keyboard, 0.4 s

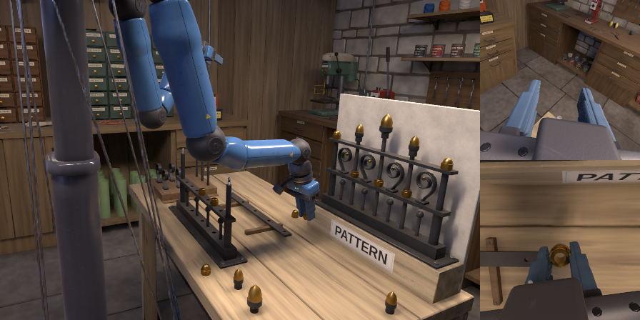R 230 463 1111, 22 96 17, 61 -1 -79, 26. L -111 -5 1661, 46 29 84, 88 0 -48, 50. Base. Camera 573, 1 25 97, 100 -3 0

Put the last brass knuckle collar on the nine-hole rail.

R> a18 r35 w15 q4 x26
